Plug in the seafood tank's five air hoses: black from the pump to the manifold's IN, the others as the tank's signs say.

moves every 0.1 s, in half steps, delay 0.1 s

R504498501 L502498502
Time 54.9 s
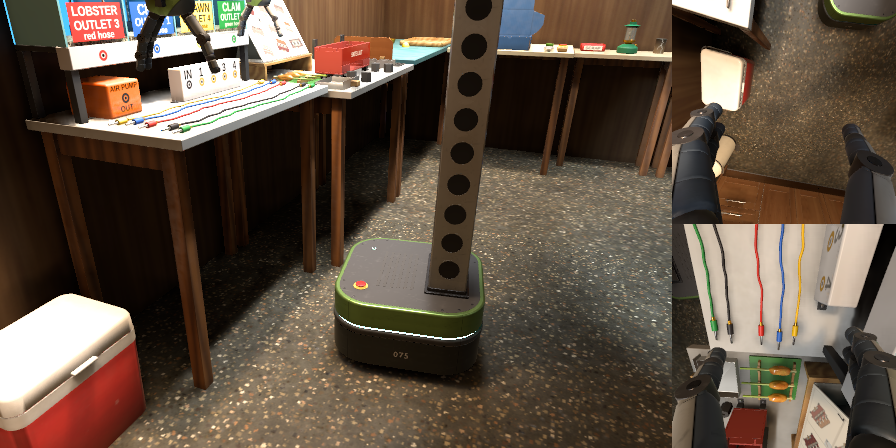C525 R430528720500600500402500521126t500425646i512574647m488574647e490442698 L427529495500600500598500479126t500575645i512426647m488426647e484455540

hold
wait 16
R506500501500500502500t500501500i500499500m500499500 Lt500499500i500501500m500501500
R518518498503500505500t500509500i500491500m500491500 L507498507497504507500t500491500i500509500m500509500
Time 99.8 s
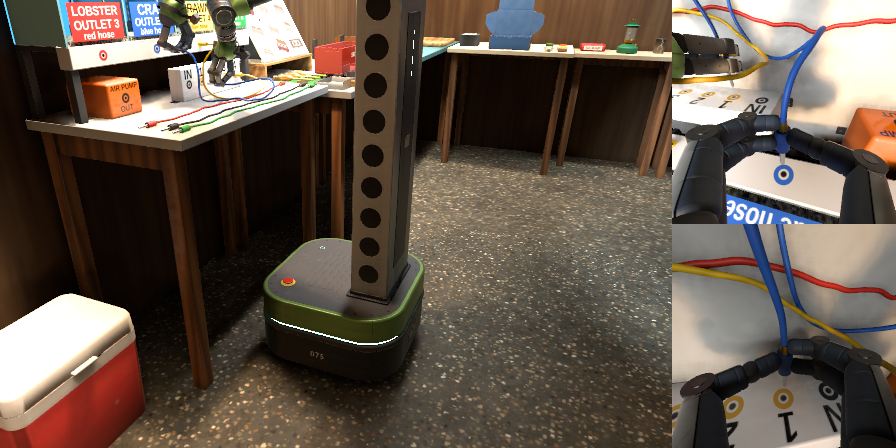C525 R406565657477597492473485405006t500489626i512511631m488513631e490472665 L384537630491596528455521413006t500511626i512489631m488487631e464474575

R467498515506504509500 L468498511
R469498514 L468498512497498499500
R475500512 L474498510
R477498511 L476498510
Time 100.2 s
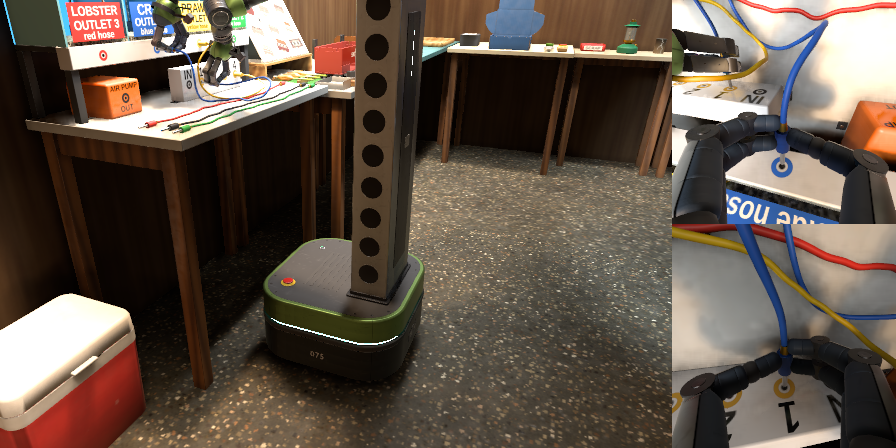C525 R401565659473596494472487405006t500489626i512511631m488512631e487471665 L378537631491596527456521412006t500511626i512489631m488487631e459473578

R475498512 L474498510500500500500
R470498512 L468498512
R458498514 L463498515t500484490i500516490m500517490
R449498518t500512493i500487492m500486491 L452498519t500482487i500518488m500519488
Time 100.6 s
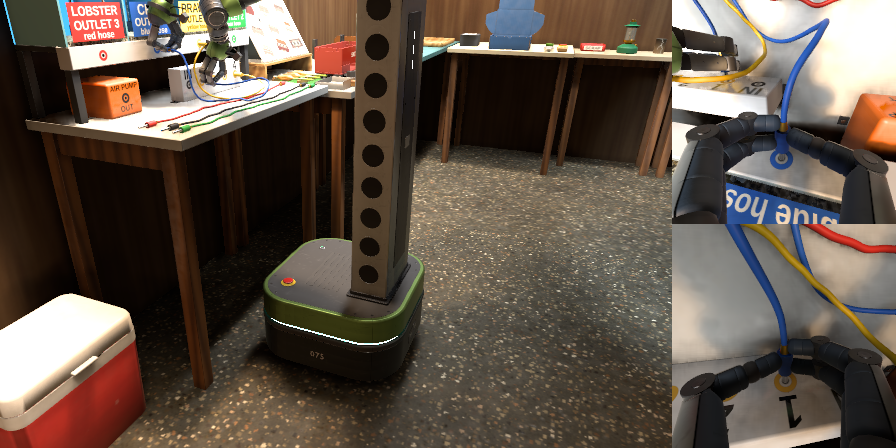C525 R398565661473596495472487405006t500490625i512511631m488513631e483470664 L375537633492596527456521412006t500511625i512489631m488487631e455472581

R443500520 L452502519t500481485i500519487m500520487
R442500521i500486492 L444500522i500520487m500521487
R440500522t500512493m500485491 L442500523t500482487
R456504515497500499500t500513493i500485492m500484491
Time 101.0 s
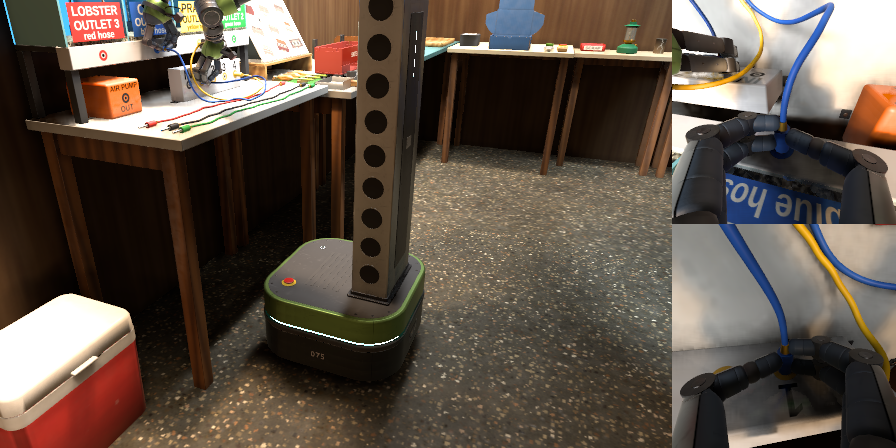C525 R394565663473596495473488405006t500490625i512512630m488513631e476467664 L371537634492596527456521412005t500510624i512488631m488486631e450471584

R464500512 L466500513
R477500507 L480500508
R490502502t500514492i500483491m500483490 L493500503
R501502497 L504500499
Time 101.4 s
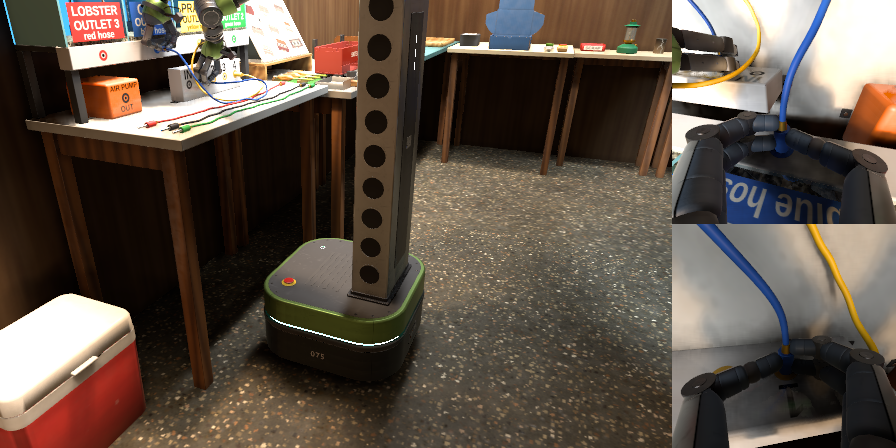C525 R394565663473596495473488405006t500490625i512513630m488513631e475467664 L371537634491596527456521412005t500510624i512488631m488487631e449471585

R505502496 L507500497
R505502496t500515490i500482490m500482489
hold
L504500500
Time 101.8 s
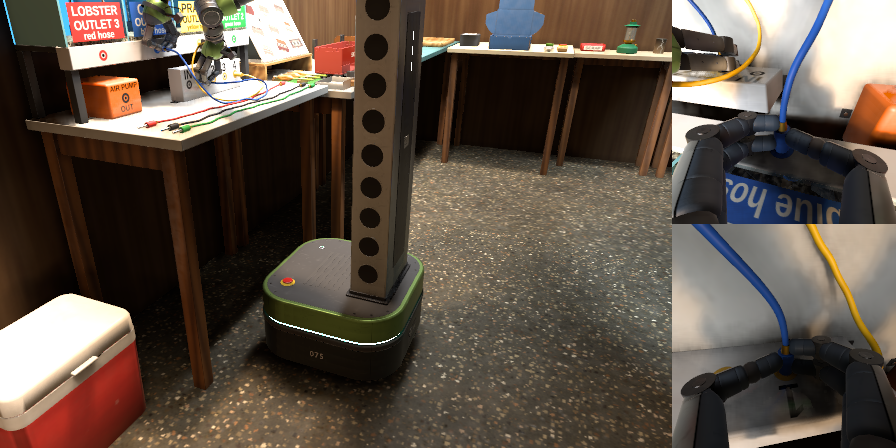C525 R394565662472596495472487405006t500490625i512512630m488513631e479469664 L371537634491596527456521412005t500510624i512488631m488487631e452472583

Rt500516489i500482489m500481488
hold
R502502499t500515490i500484490m500483489 L504500499t500484488i500517488m500518488
R500500500500498500500t500505497i500493495m500492494 L502498499t500493496i500508494m500509494
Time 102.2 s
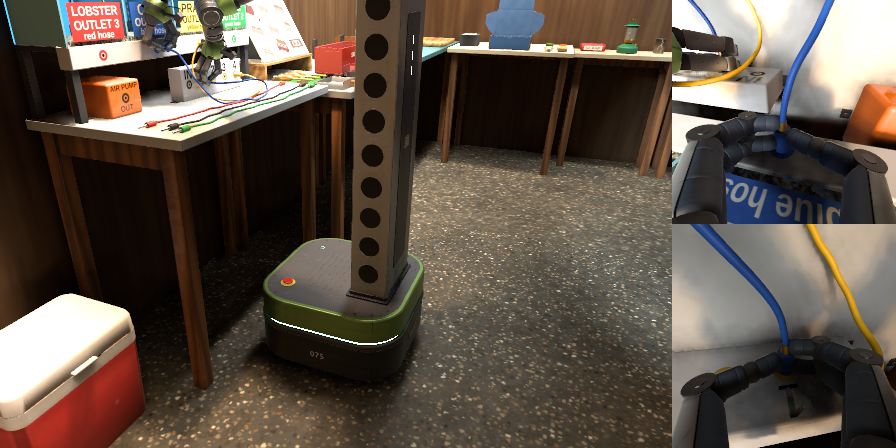C525 R394565662473596495472487405006t500490625i512512631m488513631e479468664 L371537634491596527456521412005t500510625i512489631m488487631e452472583

R500498500t500494503i500503499m500502499 L499496498t500506503i500497499m500498499
R500494500t500490505i500507500m500506500 L499494498t500510505i500492500m500494500
R511482500500502500500t500489505i500508500m500507500 L513490489t500511505i500492500m500494500
R529462497500504500500t500491503 L535484475501496502500t500509504m500495500
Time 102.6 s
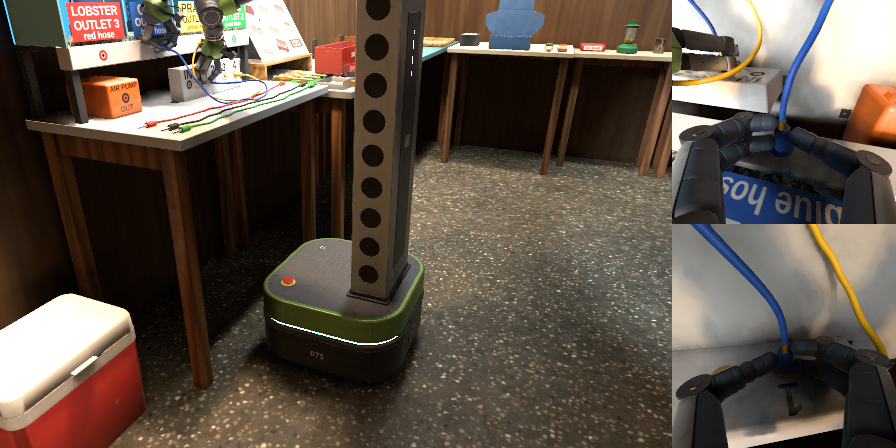C525 R394564662472596495473487405015t500484628i512516630m488516630e479469664 L371536634491596527456521412015t500516628i512484630m488483631e452472583

R554448494500512500500t500497501i500502500m500502500 L556478461500486500500t500503501i500498500m500498500
R572444491500526500500 L568476454498474501500
R582450491499536498500t500501500 L568476449497462499500t500499499
R587456492499542498500 L564484445497458499500
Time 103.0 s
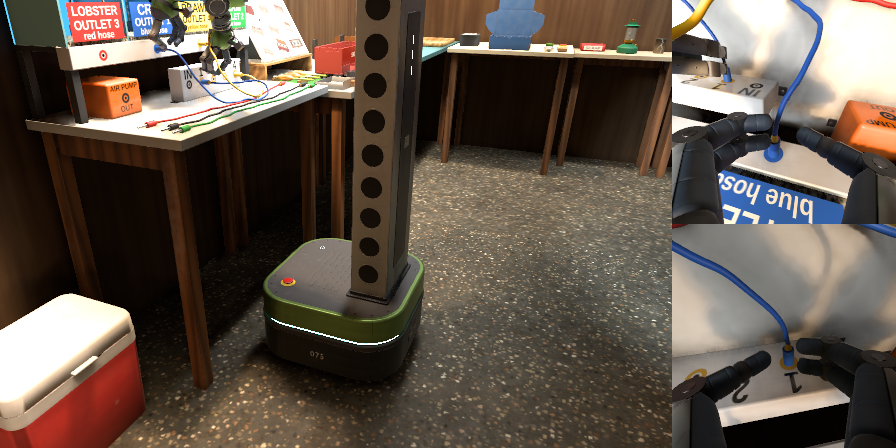C525 R403556661472596498463487408024t500479630i512520630m488520631e490472666 L380533627488596526465520408024t500521630i512480631m488480631e460474577

R586462500499544498500 L556490439497456499500
R586468511499544498500 L546498432497456497500
R581474531499544498500 L538504427495454498500
R576480550499544498500 L528512423495454498500
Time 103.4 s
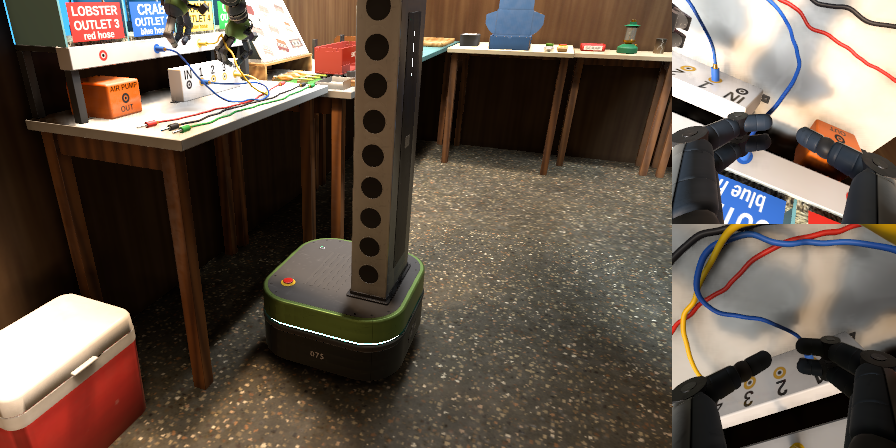C525 R418549662473596505440487421024t500479630i512520630m488520631e502474668 L389531616483596520491519402023t500521629i512480631m488480631e468475571

R564486565499544498500 L519518422496456500500
R553492576499544498500 L510524421497456499500
R546496583499544498500 L502526422497456499500
R538498586499544498500 L497530422497454499500
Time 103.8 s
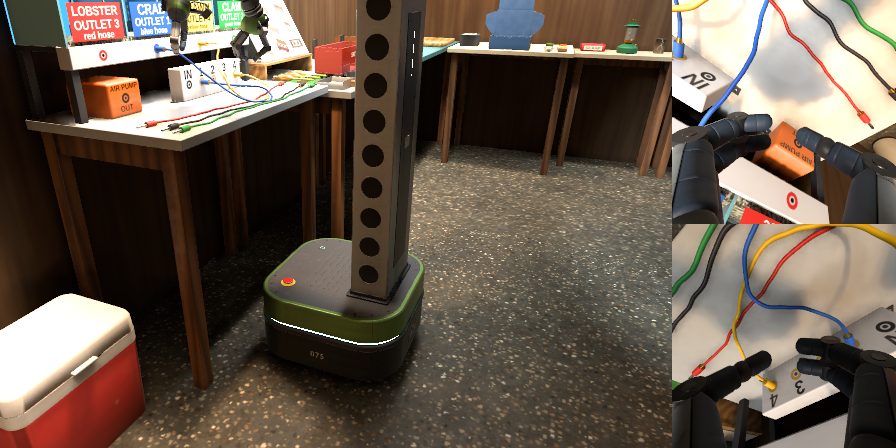C525 R429547673476596511421487440024t500479630i512520630m488520631e511475671 L391534602479597513519517403023t500521629i512480631m488480631e473475567

R534500587499544498500 L493530423496456500500
R533500588499544498500 L496530424496456500500
R535502589500544500500 L496530424496456500500
R538502590500544500500 L494532425496454500500
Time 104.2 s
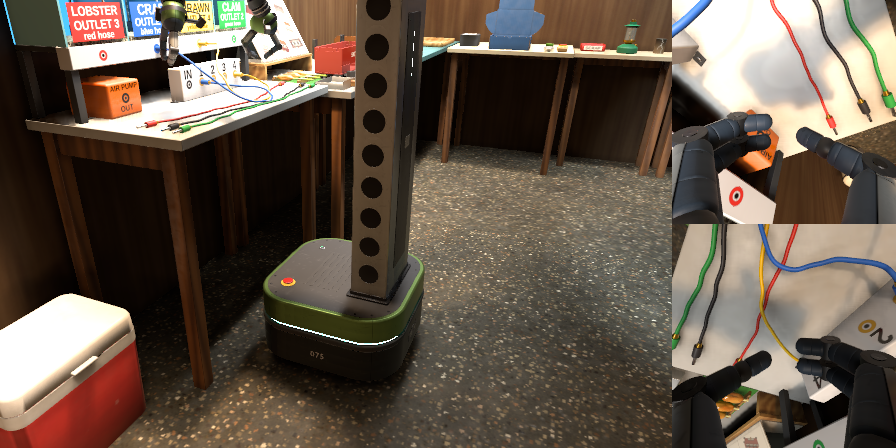C525 R435547689481597516408488463024t500479630i512520630m488520631e514475671 L390540588477597505544515412023t500521629i512480631m488480631e474475567

R535506589500544500500 L493538428496454500500
R533512588501544497500 L492542430497456499500
R529522583501544497500 L491550435497456499500
R529534579501544497500 L489554440497456499500
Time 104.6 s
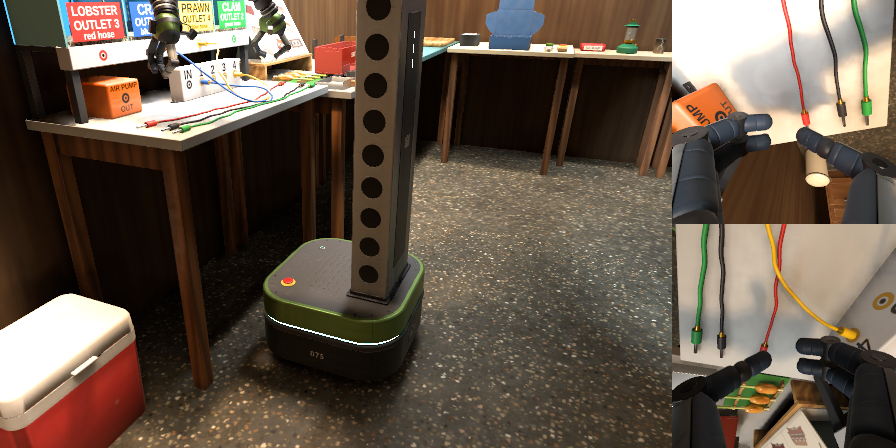C525 R441549705486597520401488489024t500479630i512520630m488520631e514475671 L388547575478597497567513427023t500521629i512480631m488480631e472475569

R525548574501544497500 L490560446496456500500
R522560567501544497500 L490566452496456500500
R518566555499542498500 L489566461496458500500
R515566544500538500500 L488562470497460499500
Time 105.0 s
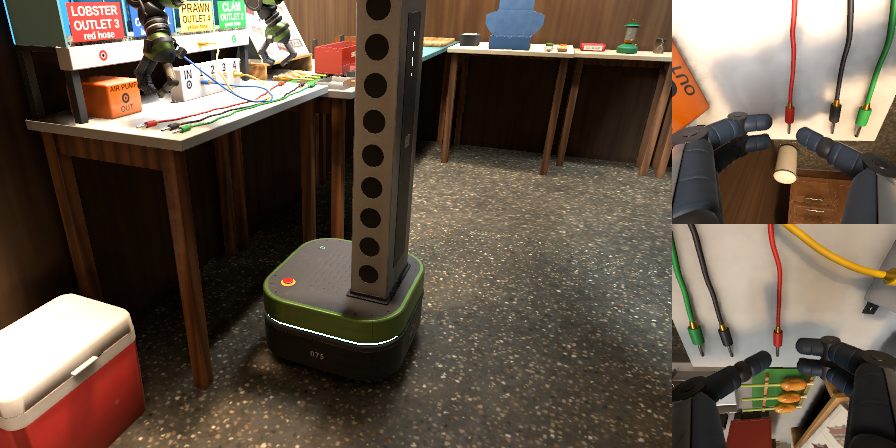C525 R446558718493597522402489516024t500479630i512520630m488520631e508474673 L386558566480597489584512447023t500521629i512480631m488480631e465474570

R511558532500532500500 L491552478497466499500
R506544521500524500500 L493542483497474499500
R503528514500516500500 L498526490500484500500
R504514505 L500512496
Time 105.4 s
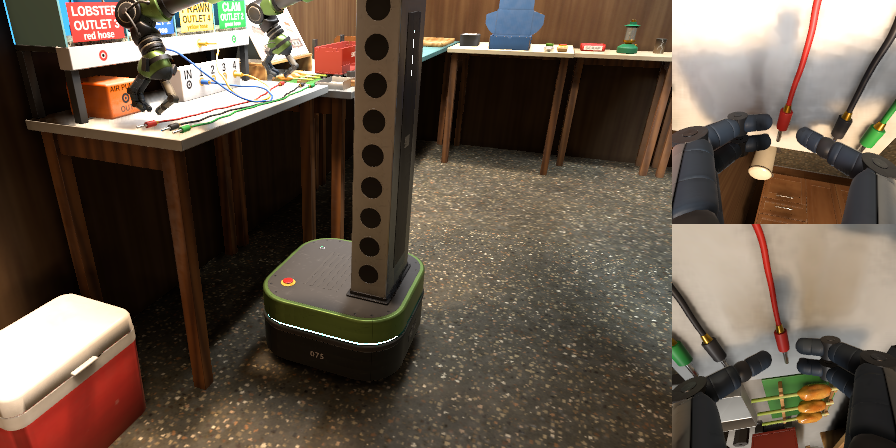C525 R447568724498597523407490534024t500479630i512520630m488520631e500474678 L384568562483597484593510465023t500521629i512480631m488480631e455473570

hold
R504500499 L502500499500500500500
hold
hold
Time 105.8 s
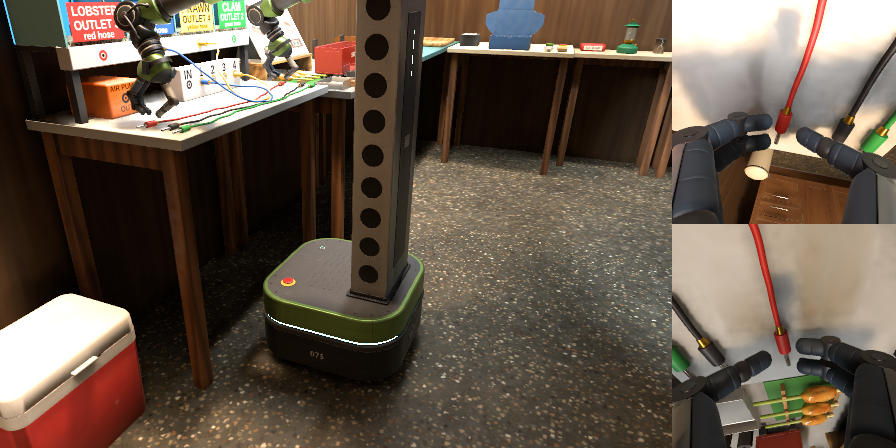C525 R447569724498597523407490536024t500479630i512520630m488520631e499473679 L384569561483597484594511467023t500521629i512480631m488480631e454473570

hold
R498502494500488500500 L501502502500516500500
R498506490500478500500 L501506502500528500500
R498514490500480500500 L501514502500530500500
R500520494 L501518502
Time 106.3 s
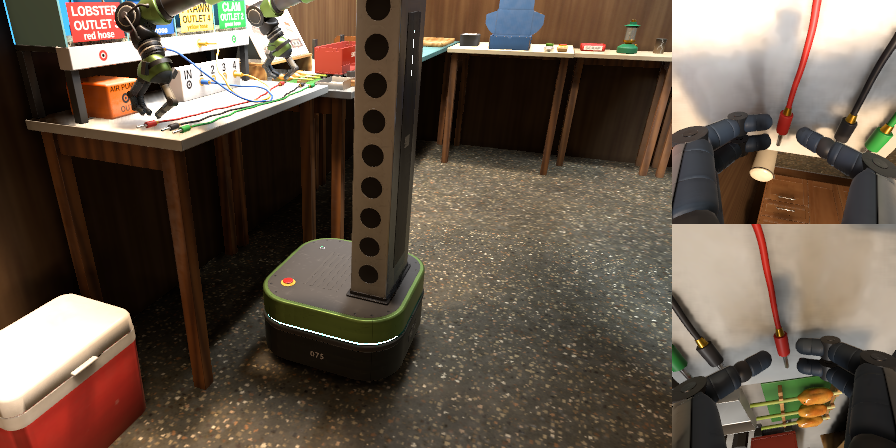C525 R447569723497597523405490531024t500479630i512520630m488520631e499473679 L384569562483597485591510460023t500521629i512480631m488480631e454473570

R500524496 L501524502500508500500
R501526497 L501526502
R500522500 L500524500
R500516500 L502518499
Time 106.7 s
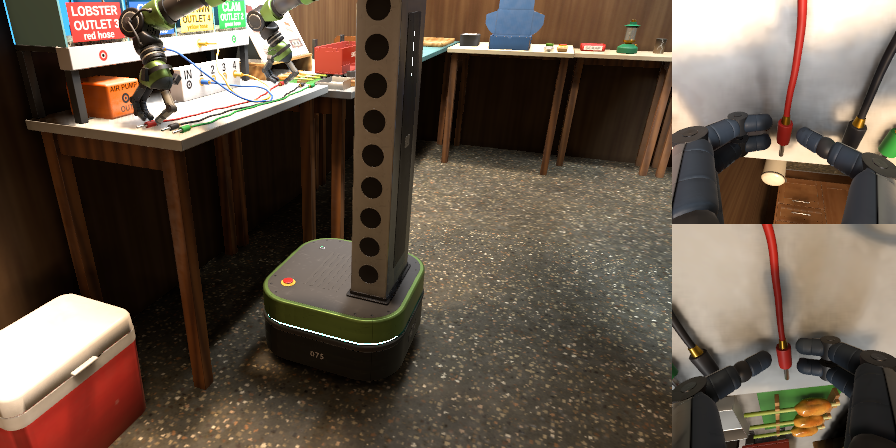C525 R447573722496597523404490526024t500479630i512520630m488520631e497473679 L384573562481597487587510452023t500521629i512480631m488480631e452473571

R502508499
R502508499501500502500
Lt500501502
Lt500501503
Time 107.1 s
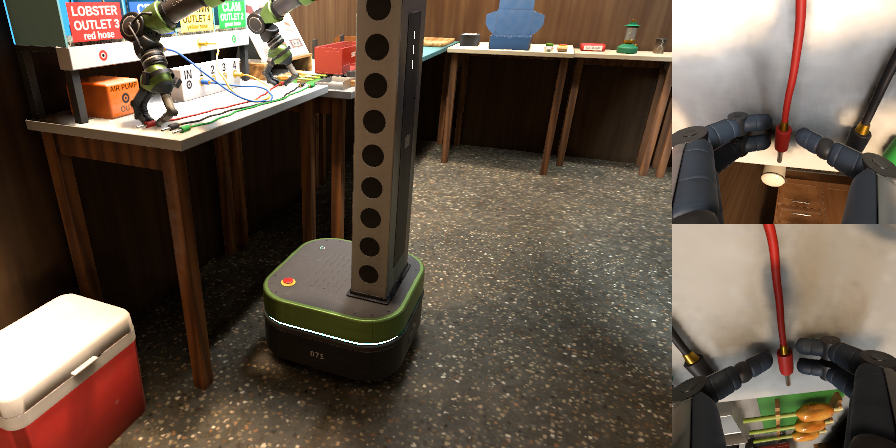C525 R447575722496597523404490526022t500481628i512520630m488520631e496473680 L384575562482597487587510452022t500519628i512480631m488480631e451472571

hold
Rt500502502i500496500m500496500 Lt500498503i500504500m500504500
Rt500503501i500495500m500495500 Lt500497502i500505500m500505500
Rm500495500 Lt500496501i500505500m500505500
Rt500503501i500495500m500495500 Lt500496501i500505500m500505500
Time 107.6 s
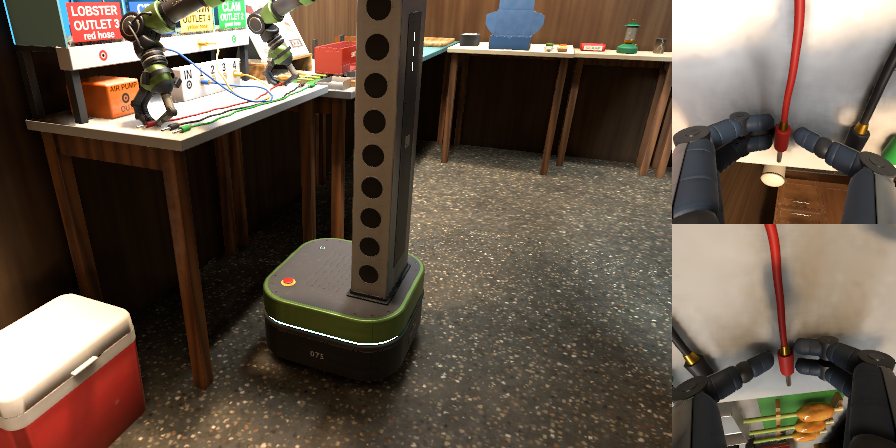C525 R447575722496597523404490526018t500483628i512517630m488517631e496473680 L384575562482597487587510452017t500517629i512483631m488483631e451472571

Rt500503502i500495500m500498500 Lt500496501i500505500m500505500
Rt500503502i500495500m500501500 Lt500502501i500505500m500500499
Rt500497502i500495501 Li500505500m500499499
Rt500499501i500500499m500498499 Lt500499500i500501499m500502498
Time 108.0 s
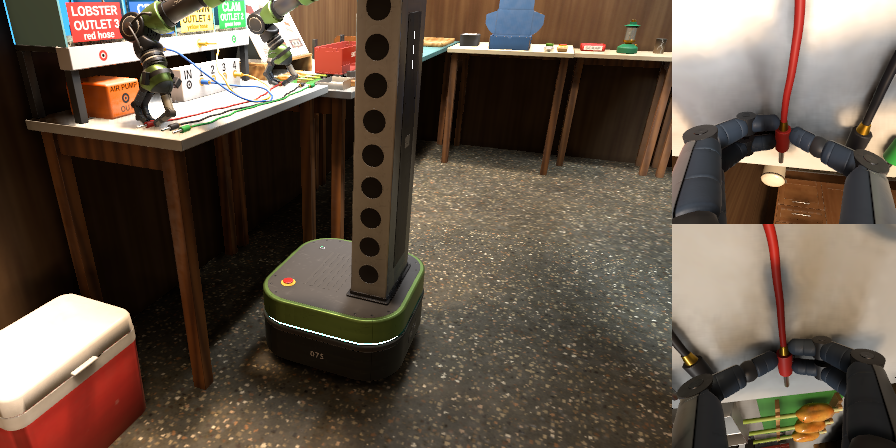C525 R447575722496597523404490526011t500486628i512512631m488515631e496473680 L384575562482597487587510452010t500514628i512488631m488486631e451472571

Rt500501499i500498498m500496498 Lt500496499i500501499m500505499
Rt500504498i500498498m500495498 Lt500494498i500502498m500506498
hold
Ri500497499m500496499 Lt500496499
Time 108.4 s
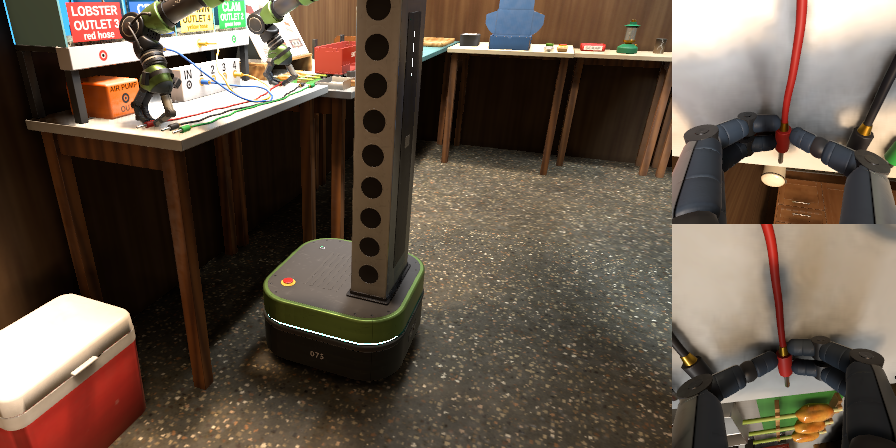C525 R447575723496597523404490526010t500486628i512512630m488514630e496473680 L384575562482597487587510452009t500514628i512488630m488486630e451472571

hold
hold
R502492499t500509495i500493496m500491496 L502494499t500490495i500508496m500509496
R502480499500498500500t500517489i500486492m500485492 L502484499500502500500t500483488i500514492m500516491
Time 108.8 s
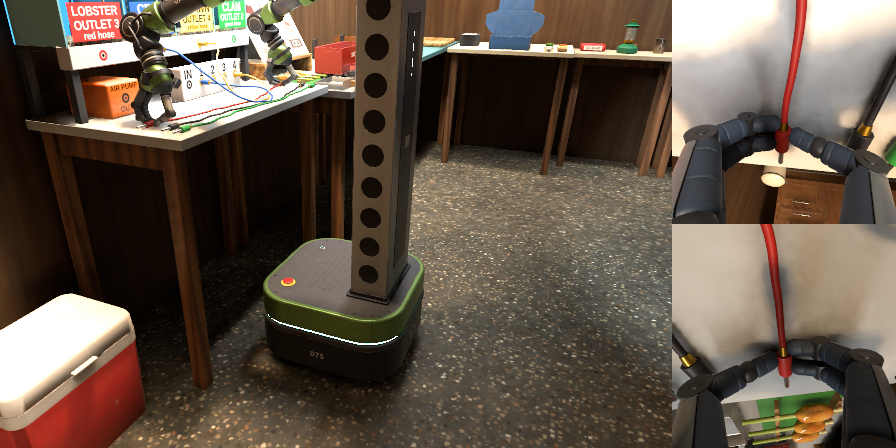C525 R446575723496597523404489526009t500486627i512511630m488514630e496473680 L384575562481597487587510452009t500513628i512488630m488486630e451472571

R500462496500492500500t500520485i500484490m500483489 L503470501501508502500t500478482i500518488m500520488
R502446493500482500500t500516489i500486492m500485491 L501458504501516502500t500481485i500516490m500518489
R504432488500472500500t500514492i500487493m500486492 L502454506501528502500t500486491i500514493m500515492
R503426486500464500500t500514491i500485491m500485491 L498452507503536501500
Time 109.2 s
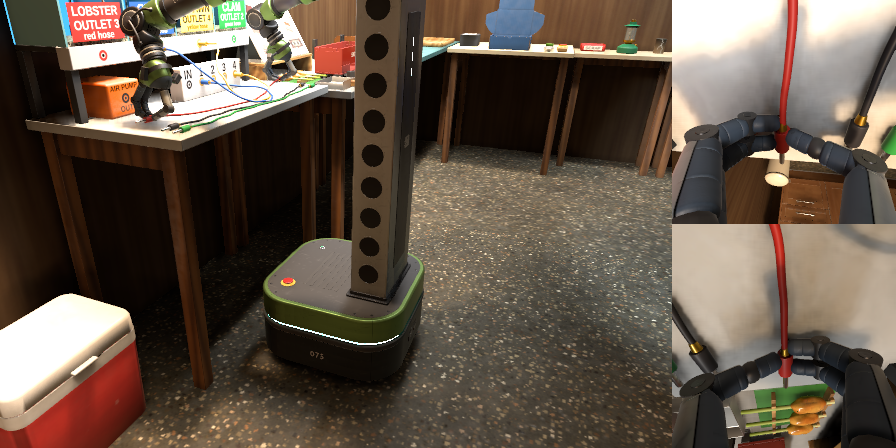C525 R446570722495597523403490522006t500489625i512511630m488513630e500474678 L383571562481597488585511449006t500510625i512488630m488487630e455473570

R501424480501458502500 L497456510503542501500i500514492
R498426477501456502500t500516489i500483490m500483490 L494458513503542501500
R494430468498456501500t500518486i500482488m500481488 L492458514503544501500
R491434461498456501500t500519485i500481487m500480487 L491458514503544501500
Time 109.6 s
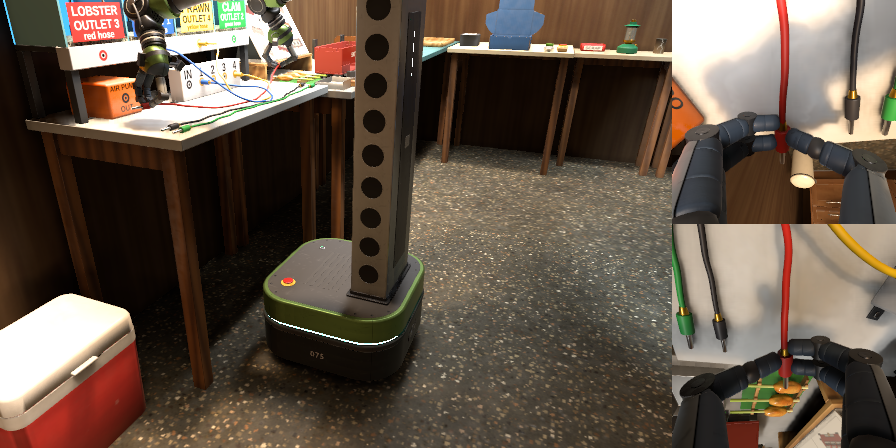C525 R446558719490597521401489502006t500489625i512511630m488513630e510475672 L383564564478597493573512433005t500510625i512488631m488487631e462474570

R489444451498456501500t500518487i500482488m500481488 L489458515503544501500
R487452441500456500500t500515491i500484491m500484491 L489460515503542501500
R484466433500456500500t500513493i500486492m500485492 L489460515503542501500
R481476430501456502500 L488462518503542501500
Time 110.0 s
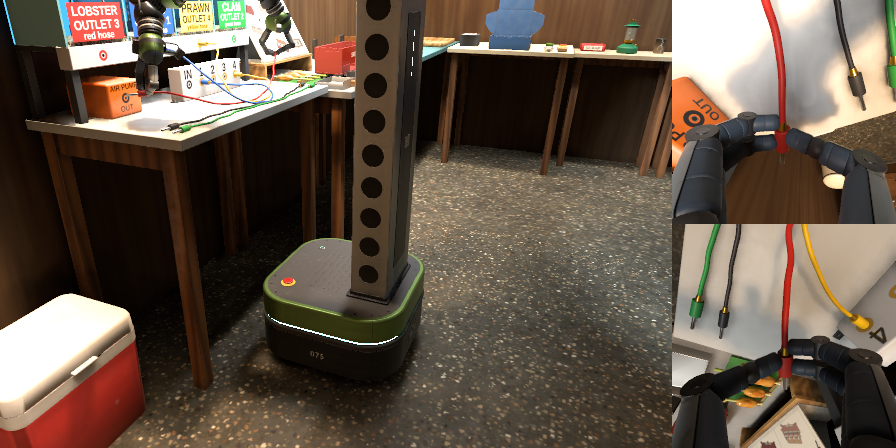C525 R444546711484597516405489472005t500490625i512511630m488513630e517474670 L381556567477597502550514414005t500510625i512488631m488487631e467475569

R480488428499456503500 L486462518503544501500
R478494427499456503500 L484464519505544502500
R474504429498456501500 L482464520505544502500
R468510431498456501500 L482464520505542502500
